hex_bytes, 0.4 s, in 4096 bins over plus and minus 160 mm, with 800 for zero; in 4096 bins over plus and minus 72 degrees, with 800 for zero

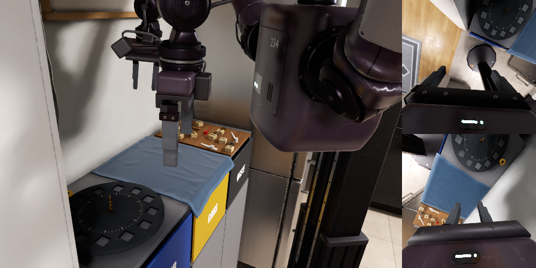R -147 224 831, -11 99 9, -97 -9 -22, 40. L -25 211 446, 0 100 0, 15 0 99, 110. Base. Camera 553, 2 40 91, 100 -5 0

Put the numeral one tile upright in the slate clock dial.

3448567D27C27928EBA357FE8057FF800800800000800800800
